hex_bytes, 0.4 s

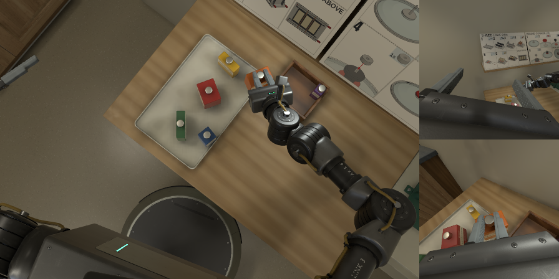R 144 1143 327, -19 58 79, 97 0 23, 20. L -368 739 290, 78 7 62, 58 26 -77, 110. Camera 2123, 0 99 13, 100 0 0

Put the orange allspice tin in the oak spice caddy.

8498DC7925257FCA0EFFF800800800800800800000
